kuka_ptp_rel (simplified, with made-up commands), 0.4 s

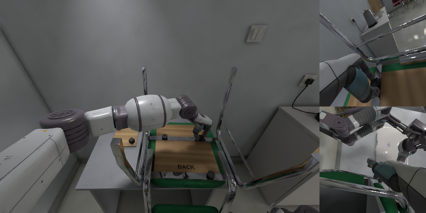R joints 10 22 23 97 111 -100 -154, 441 -319 696, 62 69 -37, -61 72 33, 0, tips 83 118 98, 33 101 130, 7 105 137. L joints 101 14 -88 84 69 -49 8, 740 -225 836, 1 -1 -100, -44 90 -1, 10, tips 26 -36 153, 23 -80 155, 9 -55 80. Torso joints 430. Base. Head 0 35. Camera 227 1 1400, 81 0 -58, 0 -100 0

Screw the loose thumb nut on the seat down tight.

R: PTP_REL {A1 -0.02, A2 0.00, A3 0.03, A4 0.10, A5 0.03, A6 0.01, A7 0.04}
L: PTP_REL {A1 0.03, A2 -1.06, A3 1.05, A4 -4.02, A5 11.23, A6 -1.25, A7 -18.27}
L: GRIP(0.0)
L: SET_thumb({thumb_x -2.4, thumb_y 0.7, thumb_z -0.7})
